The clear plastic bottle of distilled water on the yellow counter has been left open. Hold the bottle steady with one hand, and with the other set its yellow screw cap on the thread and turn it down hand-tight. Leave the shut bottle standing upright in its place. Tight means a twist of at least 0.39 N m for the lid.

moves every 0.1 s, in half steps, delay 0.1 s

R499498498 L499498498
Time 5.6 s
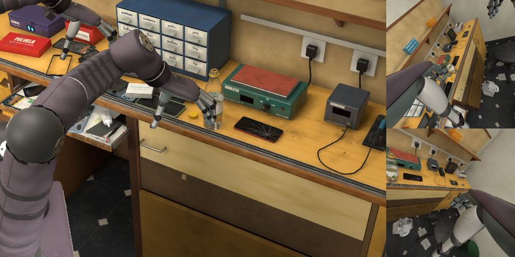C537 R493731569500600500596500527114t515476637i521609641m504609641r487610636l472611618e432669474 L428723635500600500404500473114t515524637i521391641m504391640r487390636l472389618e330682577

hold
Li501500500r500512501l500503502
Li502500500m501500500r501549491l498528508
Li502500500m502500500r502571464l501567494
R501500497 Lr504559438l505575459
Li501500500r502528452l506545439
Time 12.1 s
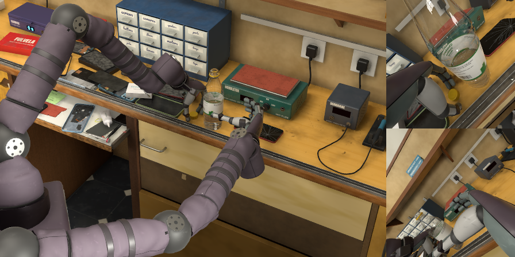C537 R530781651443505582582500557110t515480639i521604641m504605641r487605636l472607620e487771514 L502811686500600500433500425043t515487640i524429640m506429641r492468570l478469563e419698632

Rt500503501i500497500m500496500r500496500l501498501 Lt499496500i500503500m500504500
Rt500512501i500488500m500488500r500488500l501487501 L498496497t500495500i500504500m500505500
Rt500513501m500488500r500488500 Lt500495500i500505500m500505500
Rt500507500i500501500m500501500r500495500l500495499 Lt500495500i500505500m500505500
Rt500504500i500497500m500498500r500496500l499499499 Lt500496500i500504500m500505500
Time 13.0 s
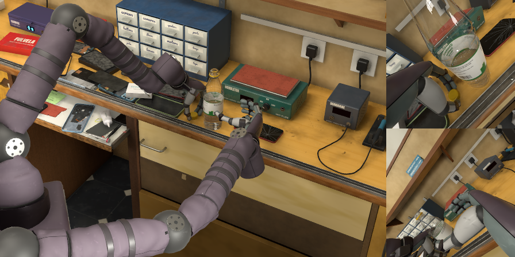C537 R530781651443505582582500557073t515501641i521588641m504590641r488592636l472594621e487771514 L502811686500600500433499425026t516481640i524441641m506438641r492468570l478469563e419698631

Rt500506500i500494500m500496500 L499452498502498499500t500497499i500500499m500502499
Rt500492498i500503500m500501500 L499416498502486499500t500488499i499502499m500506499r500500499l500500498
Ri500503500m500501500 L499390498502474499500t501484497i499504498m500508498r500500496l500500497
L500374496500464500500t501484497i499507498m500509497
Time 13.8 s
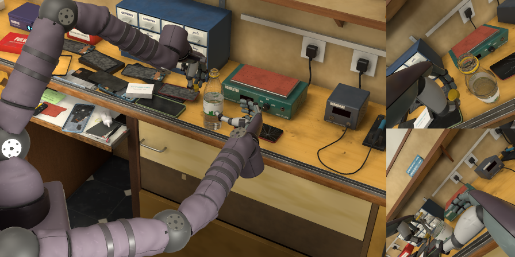C537 R529781653444506583583500556082t515494639i521590641m504591641r488592636l472594621e486771515 L502778686500600500460500408022t516478640i523442640m506439641r492467563l478467557e414686620

R463504562495510496500 L513370478500454500500i499509497m500512495r500499497l500499497
R456506574495512496500 L522374470501454502500r500499497l500499497
R454506575492512495500 L533382461501456502500
R459506567493512497500 L543412451501458502500m500513494r499499498l500499498
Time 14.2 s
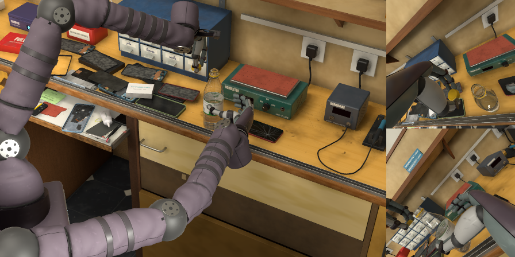C537 R523782664449510586586500551082t515494639i521590641m504591641r488592636l472594621e483767523 L506757682501600500485500401022t516478639i524442640m506439641r491466559l478466554e416684615

R464504557 L548446445501464502500
R473502544499506498500 L544478450501472502500
R480502533 L536498459500480500500r500498499l499499499
R487500517499502498500 L520504476500488500500
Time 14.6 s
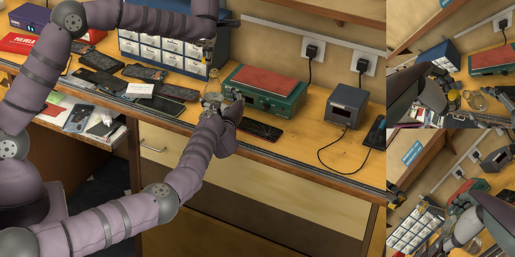C537 R518783673453511587588500548082t515494639i521590641m504591641r488592636l472594621e479764531 L513751674500600500504500400022t516478639i524442640m506439641r491465558l477465552e425687612

Lt500485497i498506498m500510496
hold
R496496498 L498498497
Li499506498
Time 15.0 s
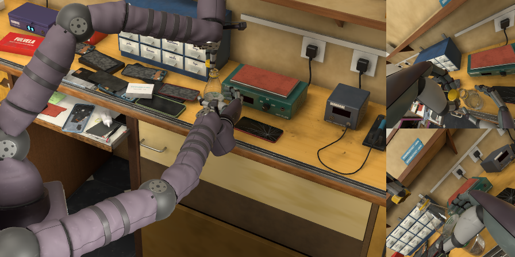C537 R517784675453512587588500548082t515494639i521590641m504591641r488592636l472594621e478763533 L515752673500600500506500400023t516479640i523442640m506439641r491463557l477465552e427688611

Rt500506500i500495500m500495500r500495500l500496500 L498498497500496500500
L499498498500474500500
Ri500495500m500495500r500495500l500496500 L499498498500448500500
Rt500504500i500495500m500495500r500495500l500496500 L498498497500430500500
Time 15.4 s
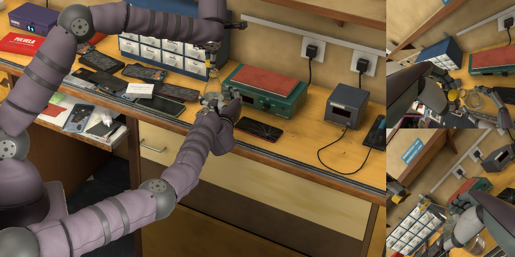C537 R517784675453512587588500548071t515499639i521585641m504586641r488587636l472590621e478763533 L515752673500600500518500402023t516479640i524442640m506439641r491463557l477465552e430690611

Rt500504500i500495500m500495500r500495500l500495500 L500498496501426502500t500482496m499511495
Rt500504500i500495500m500495500r500495500l500495500 L499498494501446502500t500480495i499508497m499512494
Rt500503500i500495500m500495500r500495500l500495500 Lt501478494m500513494
Rt500503500i500495500m500495500r500495500l500495500 Lm500513494
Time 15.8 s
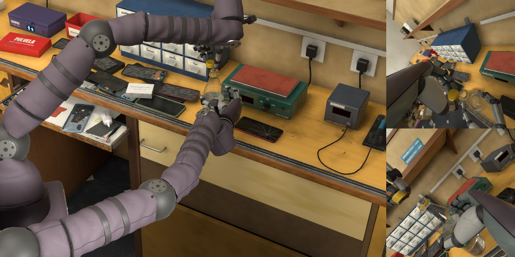C537 R517784675453512587588500548060t515503639i521578641m504579641r488579636l472583621e478763533 L515752673500600500551500414022t516478640i524442640m506439640r491463557l477465552e441698609

Ri500495500m500495500r500495500l500495500 L496496498i498508497
Ri500498499m500499499r500494500l500493500 Lt500478494
Rt500512500i500495499m500498499r500499500
Rt501520499i500491498m500496499r500498499 Lt500481496i499506498m500511495
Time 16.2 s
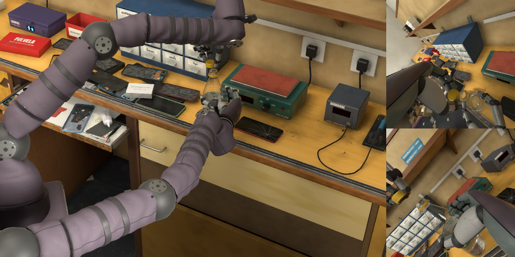C537 R517784675453512587588500548058t515504640i521577640m504577640r487577636l472576621e478763533 L515752673500600500551500414022t516478640i523442640m506439640r491463557l477465552e441699609

Rt501523498i499489498m500495499r500497499 Lt500485497i499505499m500510496
Rt501523497i499486497m500492498l500498500
Rt501523497i499485497m500491498l500497500 Li499505498
hold
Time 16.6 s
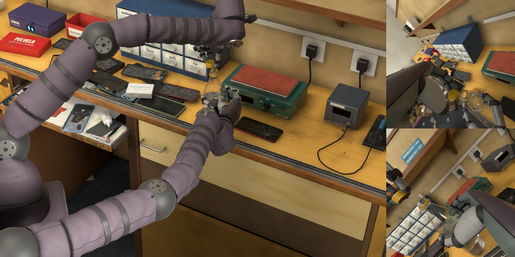C537 R517784675453512587588500548054t516507640i521576640m504577640r487577636l472574621e478763533 L515752673500600500550500414023t516479640i523442640m506439640r491463557l477465552e441699609

L499498498
R498498497t500522497 L505502504
R498500497 L512508509
L514516512
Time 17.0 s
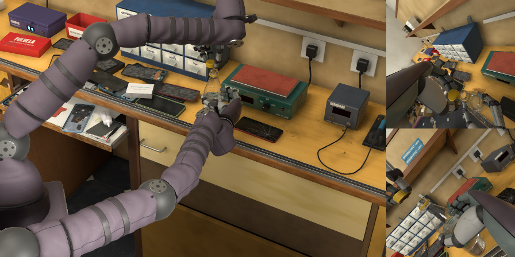C537 R517784675453512587588500548054t516507640i521576640m504576640r487577636l472572621e478764533 L516753674500600500550500414023t516479640i523442640m506439640r491463557l477465552e443700609

L512522509500498500500
L508526505502484499500
L503526501502470499500
L500524500502466499500
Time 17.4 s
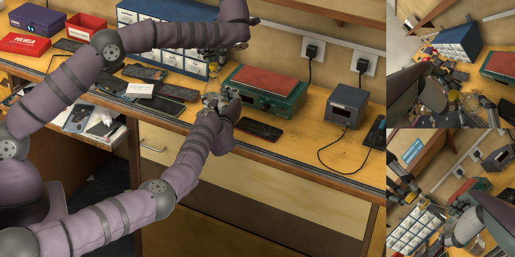C537 R517784675453512587588500548054t516507640i521576640m504576640r487577636l472572621e477764533 L518757676500600500559500419023t516479640i523442640m506439640r491463557l477465552e447707610

L499518498500470500500
hold
L497504495
L495498496500498500500t500483496m500511495
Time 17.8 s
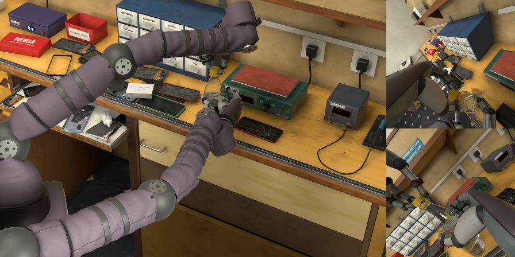C537 R518784675453512587588500547054t516507640i521576640m504576640r487577636l472572621e477764533 L518759676500600500567500426023t516479640i524442640m506439640r491463557l477465552e452715610

hold
hold
L498498497500504500500t500482495
L498498497500526500500
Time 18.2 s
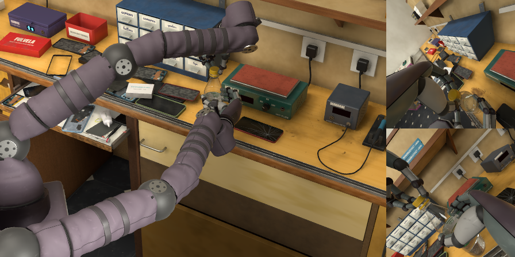C537 R517784675453512587588500548054t516507640i521576640m504576640r487577636l472572621e478764533 L518760676500600500566500425023t516479640i524442640m507439640r491463557l477465552e452715610

L498500497500554500500
L497502495499584498500
Rt498522497 L497502495499600498500t500479495i499507498m499513494
L499502494499610498500t500477495
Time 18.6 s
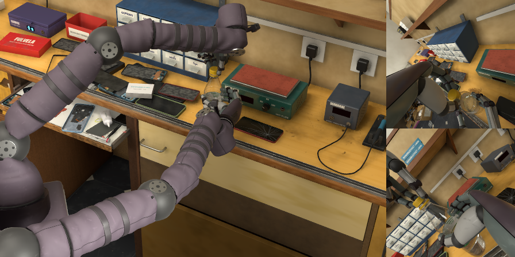C537 R517784675453512587588500548054t516507640i521576640m504576640r487577636l472572621e477764533 L518760676500600500525500403022t516479639i524443640m506440640r491463557l477465552e439698610

L499502494500612500500m499513494
L499502494499614498500
L497502495499614498500
L498500497499612498500
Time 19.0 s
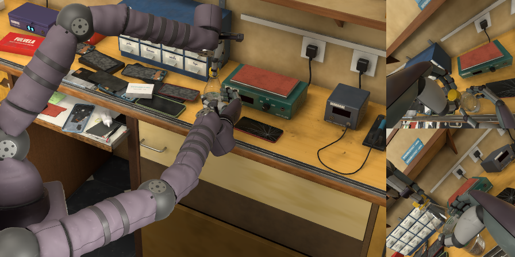C537 R517784675453512587588500548054t516507640i521576640m504576640r487577636l472572621e477764533 L518760675499600499460499408022t516478640i524443640m506440640r491463557l477465552e423687614

L496500498499612498500
L498502497499612498500
L496502498499612498500
L497502499501612497500
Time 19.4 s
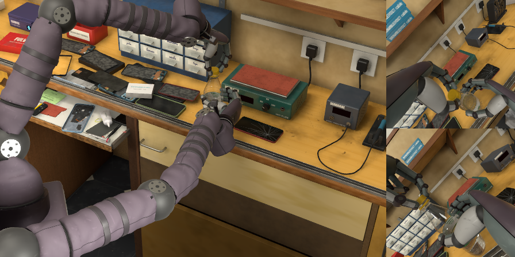C537 R517784675453512587588500547054t516507640i521576640m504576640r487577636l472572621e477764533 L518760674498600500417499445022t516478640i524443640m506440640r491463557l477465552e413686621

L497500499499614498500
L498500501499614498500
L498500501496614498500
L498500501496614498500
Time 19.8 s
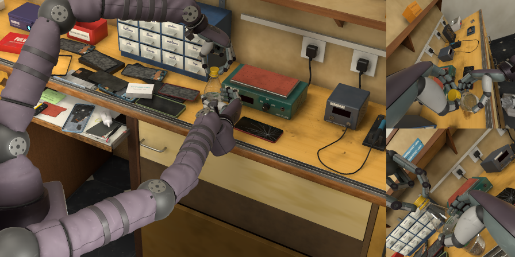C537 R518784675453512587588500547054t516507640i521576640m504576640r487577636l472572621e477764533 L518760674499600502401499516022t516478640i524442640m506440640r491463557l477465552e412696634

L496500500496608498500
L496500500497598499500
R495500496 L496502500497572499500
L495502499496542500500
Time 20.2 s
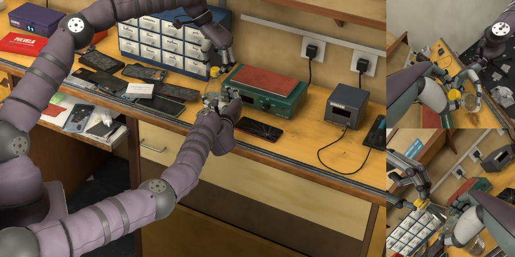C537 R518784675453512588588500547054t516507640i521576641m504576640r487577636l472572621e477764533 L518760675500600501421499561022t517478640i524442640m506440640r491463557l477465552e424712639

Rt496521497m500492499 Lt498478494
L495502499
hold
R495500496
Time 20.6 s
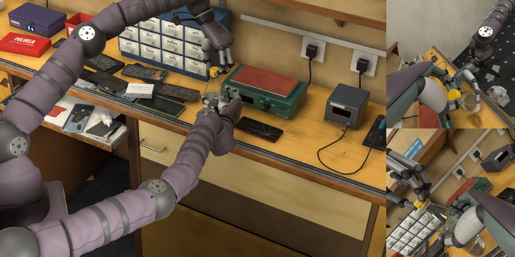C537 R518784675453512587588500547054t516507640i521576641m504577641r487577636l472572621e477764533 L517760675500600500425500567022t517478640i524442640m506440640r491463557l477465552e428716639

hold
Lt498479495
Rt497526496i500483497m501491498r501496499 Lt499490498i499503499m500506497
Rt497528495i500482496m501490497 L497502499500498500500t500501500i500499500m500499500
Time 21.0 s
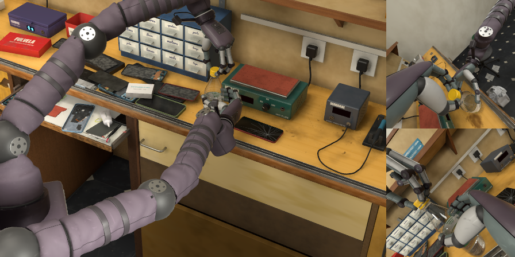C537 R518784675453512587588500547054t516507640i521576641m504577641r488577636l472572621e477764533 L517760675500600500425500567023t517479640i524442640m506439640r491463557l477465552e428716638

L497502499500488500500t500502500i500498500m500498500
L497502499500474500500t500504500i500496500m500496500
L499500498500446500500t499505500i500491500m500493500r500502503l500502503
L498498497500416500500t498505499i500491500m500495500r500504507l501502505e425408480
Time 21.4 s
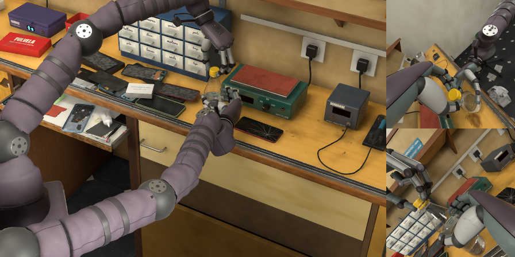C537 R517784675453512587588500548053t516508640i522576641m505576641r488577636l472572621e478764533 L518761675499600500414499551035t517484640i524435640m506433640r491465559l477466553e423711639

L498498497500394500500t498502499i500495500r501504508l500501506
L495498499500384500500t499500499r500502508l501501506
L496498500501386497500t500499500r500501506l500501505
R500500496 L497496499501392497500l501502504
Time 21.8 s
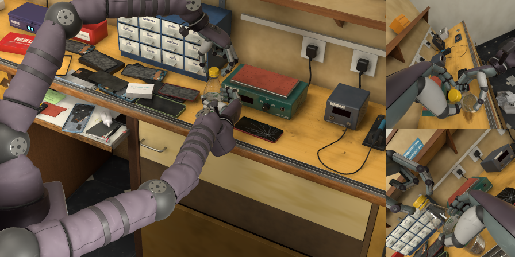C537 R517784675453512587588500548053t515508640i522576641m505576641r488577636l472572621e478764533 L517761675499600499401499489038t515485639i524432640m506432640r491468569l478467561e413694631

L499496498502398496500l500501502
L499494498502402499500t500499500
L501496497502402499500
R498500497 L501494497503398501500
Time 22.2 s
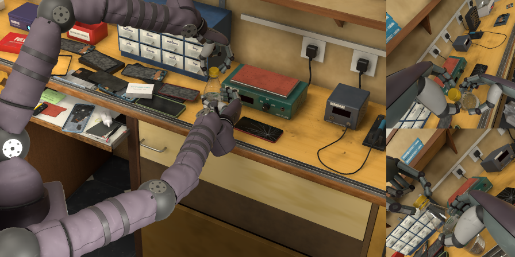C537 R517784675453512587588500548053t515508640i522576641m505576641r488577636l472572621e478764533 L517761675500600498419499442037t515484639i524432640m506432640r491468570l478468562e415685618

L501496497503390501500e559498443
L502494499504390500500
L503494501504398500500
L502494499505422501500
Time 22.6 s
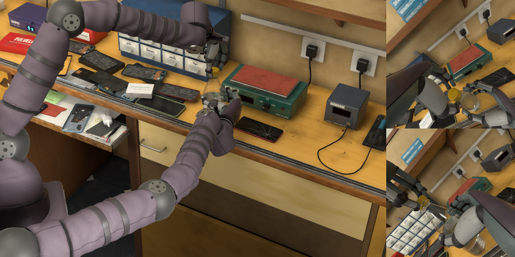C537 R517784675453512587588500548053t515508640i522576641m505576641r488577636l472572621e478764533 L517761675501600498468499405037t515484639i524432640m506432640r491468570l478468562e424685610

L501494497504454502500
hold
hold
hold
